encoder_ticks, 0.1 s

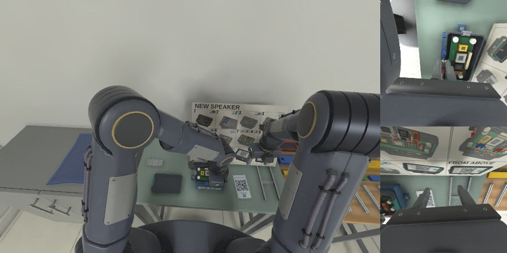R joints -29 34 -48 110 7 42 -23, 426 -274 71, 0 0 -100, 10 -99 0, 69. L joints -46 44 1 108 -21 44 154, 323 -71 72, 0 0 -100, 100 1 0, 9. Torso joints 532. Base. Camera 52 4 695, 68 5 -73, 7 -100 0
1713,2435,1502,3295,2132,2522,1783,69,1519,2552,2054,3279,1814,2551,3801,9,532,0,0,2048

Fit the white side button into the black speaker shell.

1714,2435,1502,3294,2132,2522,1783,69,1519,2557,2052,3279,1814,2547,3802,0,532,0,0,2048
